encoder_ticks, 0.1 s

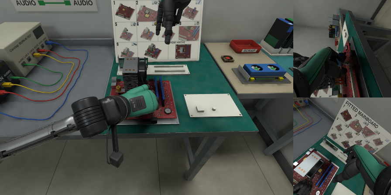R joints 115 27 -83 72 87 -79 40, 641 -61 214, -20 14 -97, 97 17 -18, 67, tips 15 -8 124, 15 103 125, 6 44 74, -10 41 66, -21 39 60. L joints 57 44 -63 129 23 -52 -7, 501 -5 45, 69 -1 -72, -18 97 -19, 10, tips 15 -30 125, 15 -65 126, 7 -44 75, -10 -40 66, -21 -39 60. Torso joints 160. Base. Camera 189 -2 401, 70 -2 -72, -2 -100 1
3361,2359,1109,2869,3040,1153,2506,67,15,-8,124,15,103,125,6,44,74,-10,41,66,-21,39,60,2701,2546,1336,3521,2311,1461,1965,10,15,-30,125,15,-65,126,7,-44,75,-10,-40,66,-21,-39,60,160,0,0,2048

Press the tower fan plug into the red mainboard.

3361,2357,1109,2864,3040,1153,2503,67,15,-9,124,15,103,125,6,44,74,-10,41,65,-22,39,59,2705,2546,1330,3512,2324,1456,1957,9,15,-30,125,15,-64,126,7,-44,75,-10,-40,65,-21,-40,59,160,0,0,2048
